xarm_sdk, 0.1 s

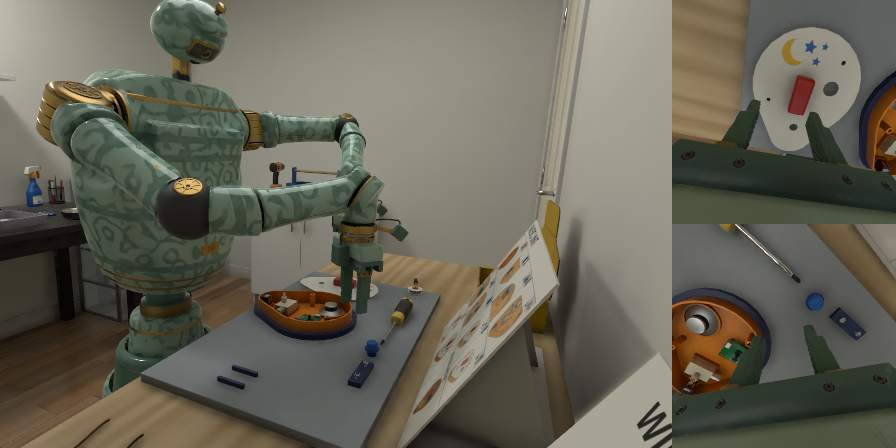R 543 -47 864, -1 0 -100, 79 -61 0, 47. L 407 248 861, 0 0 -100, 2 -100 0, 56. Base. Camera 795 -705 1150, -40 90 -19, 91 42 4
right.set_servo_cartesian([542.9, -46.8, 863.7, -179.9, 0.4, 52.2])
right.set_gripper_position(362)
left.set_servo_cartesian([406.7, 248.2, 861.4, -180.0, -0.1, 1.2])
left.set_gripper_position(431)
base.move(0.0, 0.0, 0.0)

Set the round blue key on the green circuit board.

right.set_servo_cartesian([576.3, -61.7, 850.1, -180.2, 0.0, 37.7])
left.set_servo_cartesian([406.8, 248.0, 861.5, -180.0, 0.0, 1.2])
base.move(0.2, 0.2, 0.0)
